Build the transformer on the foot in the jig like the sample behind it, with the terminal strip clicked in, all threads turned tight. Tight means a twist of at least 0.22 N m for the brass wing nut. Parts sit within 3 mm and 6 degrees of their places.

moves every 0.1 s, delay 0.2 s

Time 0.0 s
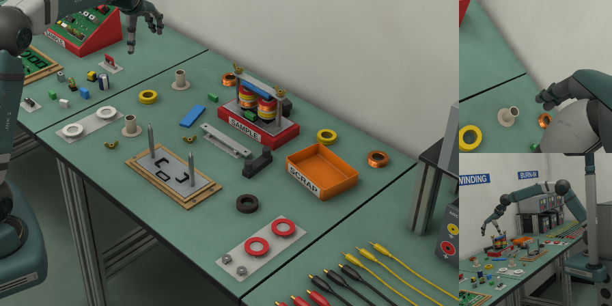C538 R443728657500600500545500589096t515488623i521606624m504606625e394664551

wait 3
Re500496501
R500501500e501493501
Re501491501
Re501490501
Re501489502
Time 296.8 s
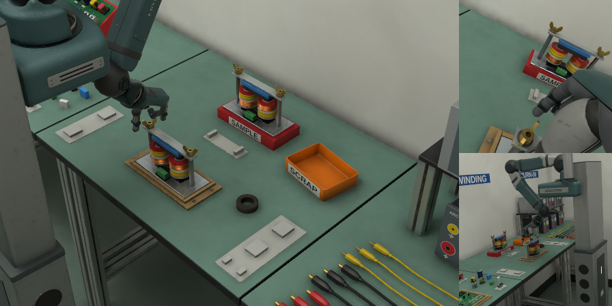C538 R451750599485597518580501560058t513498625i515598626m506544573e465625608

R500493501496491496500
R499489500497494498500
R499485500498497499500
R500485500499497499500
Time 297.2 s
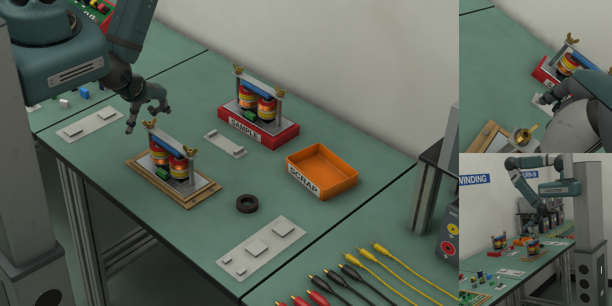C538 R451748599490599508570501572072t515487623i515605624m506544574e464619609

R501488500498496498500
R503490500496497499500
R506490500495499502500
R511489498492503505500
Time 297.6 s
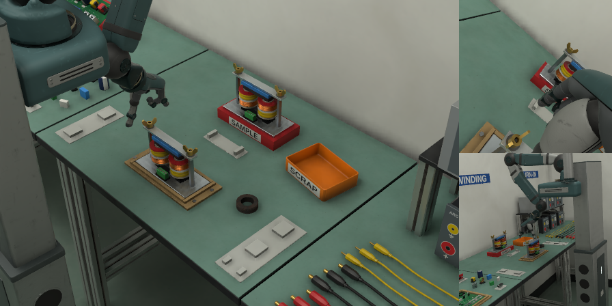C538 R451743598492600504566502575071t515488623i515604624m506544574e464612608

R516488496490505507500
R518486494489506508500
R517484491490506508500
R516482485490505507500
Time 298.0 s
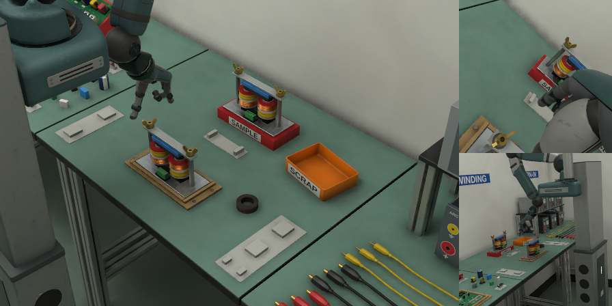C538 R456738597485599493569516571071t515488623i515604624m506544574e466596600

R516479478490504506500
R515479476492503505500
R512482478493502504500
R508488485495501503500
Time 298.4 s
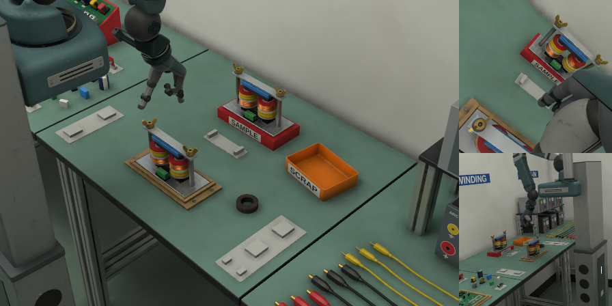C538 R462729590474595480571532562071t515488623i515604624m506544574e468582588

hold
hold
hold
hold
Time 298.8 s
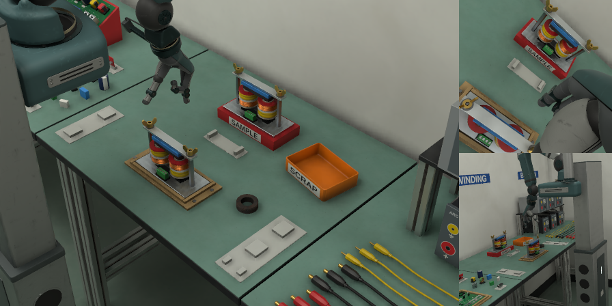C538 R464725585471593476571538560071t515488623i515604624m506544574e468578583

hold
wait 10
R500500500500501500500
hold
R500500500500500500500
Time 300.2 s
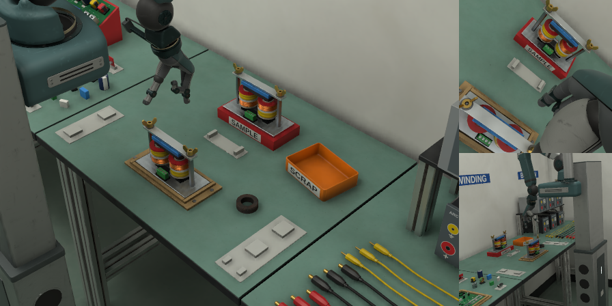C538 R465725585471593476571538559071t515488623i515604624m506544574e468578583

done
